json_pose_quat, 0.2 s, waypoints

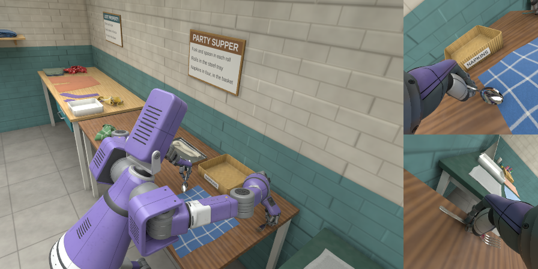R 649 -249 15, -5 0 -100, 4 -100 0, 3, tips 15 38 124, 24 56 125, 6 55 126, -10 42 56. L 444 197 70, -1 -7 -100, -100 5 0, 0, tips 15 -42 123, 24 -50 125, 7 -51 124, -10 -44 55. Base. Camera -202 -715 937, 56 69 -46, 80 -60 7
{"right": {"position": [0.649, -0.249, 0.015], "rotation": [0.000, -1.000, -0.019, 0.024], "gripper": 0.003, "thumb": [0.015, 0.038, 0.124], "index": [0.024, 0.056, 0.125], "middle": [0.006, 0.055, 0.126], "ring": [-0.010, 0.042, 0.056]}, "left": {"position": [0.444, 0.197, 0.070], "rotation": [0.026, 0.687, -0.726, 0.023], "gripper": 0.000, "thumb": [0.015, -0.042, 0.123], "index": [0.024, -0.050, 0.125], "middle": [0.007, -0.051, 0.124], "ring": [-0.010, -0.044, 0.055]}, "base": [0.000, 0.000, 0.000]}

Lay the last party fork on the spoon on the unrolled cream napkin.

{"right": {"position": [0.646, -0.244, 0.036], "rotation": [-0.002, -0.999, -0.023, 0.027], "gripper": 0.000, "thumb": [0.016, 0.053, 0.119], "index": [0.022, 0.050, 0.123], "middle": [0.006, 0.048, 0.121], "ring": [-0.010, 0.041, 0.057]}, "left": {"position": [0.445, 0.197, 0.071], "thumb": [0.017, -0.047, 0.121], "index": [0.022, -0.045, 0.123], "middle": [0.006, -0.049, 0.123], "ring": [-0.010, -0.043, 0.055]}}
